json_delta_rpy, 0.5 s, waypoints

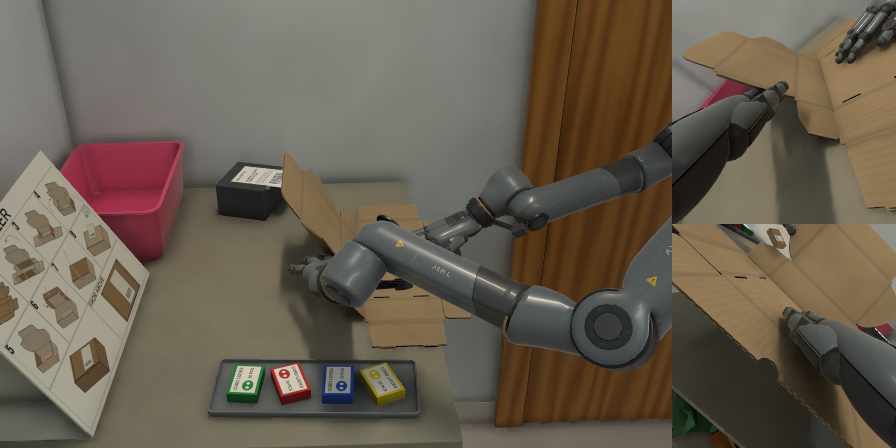R 524 -104 741, 22 10 -97, 85 47 25, 31, tips 58 103 74, 34 145 94, 6 156 97, -22 146 95. L 653 165 818, 17 -17 -97, -57 78 -24, 30, tips 63 -101 74, 33 -143 95, 6 -152 102, -22 -141 101. Base. Camera 314 1142 1577, 27 -82 -50, -95 -30 -3

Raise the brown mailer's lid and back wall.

{"right": {"position": {"x": -9.5, "y": -1.9, "z": -22.2}, "rotation": {"roll": -2.3, "pitch": 5.5, "yaw": 0.6}, "grip": 0.16, "thumb": {"thumb_x": -0.4, "thumb_y": 0.2, "thumb_z": 0.1}, "index": {"index_x": -2.1, "index_y": -13.6, "index_z": 13.6}, "middle": {"middle_x": 0.0, "middle_y": -17.5, "middle_z": 17.8}, "ring": {"ring_x": 1.0, "ring_y": -13.0, "ring_z": 13.0}}, "left": {"position": {"x": 3.1, "y": -1.9, "z": 2.7}, "rotation": {"roll": -0.1, "pitch": 0.1, "yaw": 0.0}, "grip": 0.29, "thumb": {"thumb_x": -8.5, "thumb_y": -3.3, "thumb_z": -0.1}, "index": {"index_x": 0.1, "index_y": -1.5, "index_z": -1.0}, "middle": {"middle_x": 0.0, "middle_y": -0.1, "middle_z": -0.1}, "ring": {"ring_x": -0.2, "ring_y": -2.8, "ring_z": -4.0}}}
